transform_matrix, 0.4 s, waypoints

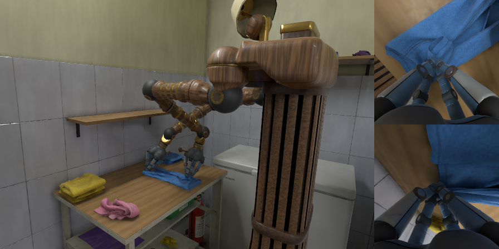R 743 -3 36, 40 31 -86, -65 76 -3, 2, tips 0 -9 182, 12 -1 184, -1 12 185, -10 1 184. L 464 -79 45, 22 20 -95, 95 20 26, 3, tips 0 9 183, 12 0 184, -1 -13 184, -10 -2 184. Base. Camera -274 994 592, 57 -80 -17, -81 -58 3
right matrix: -0.643 -0.651 0.404 0.743 -0.572 0.759 0.311 -0.003 -0.509 -0.030 -0.860 0.036; gripper: 0.002; thumb: 0.000 -0.009 0.182; index: 0.012 -0.001 0.184; middle: -0.001 0.012 0.185; ring: -0.010 0.001 0.184
left matrix: -0.241 0.946 0.216 0.464 0.959 0.198 0.203 -0.079 0.150 0.257 -0.955 0.045; gripper: 0.003; thumb: 0.000 0.009 0.183; index: 0.012 0.000 0.184; middle: -0.001 -0.013 0.184; ring: -0.010 -0.002 0.184
base: 0.000 0.000 0.000

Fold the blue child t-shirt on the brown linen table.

right matrix: -0.643 -0.651 0.404 0.746 -0.572 0.759 0.312 0.004 -0.509 -0.031 -0.860 0.042; gripper: 0.000; thumb: 0.000 0.001 0.177; index: -0.003 0.000 0.177; middle: 0.000 -0.005 0.177; ring: 0.005 0.000 0.177
left matrix: -0.324 0.924 0.204 0.464 0.941 0.292 0.170 -0.069 0.097 0.246 -0.964 0.053; gripper: 0.000; thumb: 0.000 -0.004 0.177; index: -0.003 0.000 0.177; middle: 0.000 0.001 0.176; ring: 0.004 0.000 0.177
